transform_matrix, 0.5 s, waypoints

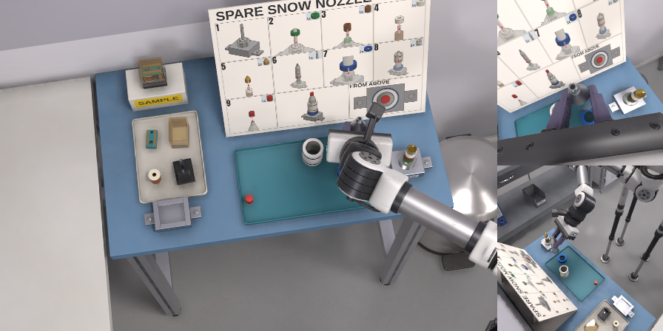R 761 -175 1029, 63 -25 -73, -38 -93 -1, 28. Camera 218 137 2465, 35 -6 -94, -28 -96 -4
matrix: 0.674 -0.378 0.635 0.761 -0.281 -0.926 -0.253 -0.175 0.683 -0.008 -0.730 1.029; gripper: 0.028

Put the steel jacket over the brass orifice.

matrix: 0.616 -0.515 0.595 0.733 -0.373 -0.857 -0.356 -0.284 0.694 -0.003 -0.720 1.049; gripper: 0.020
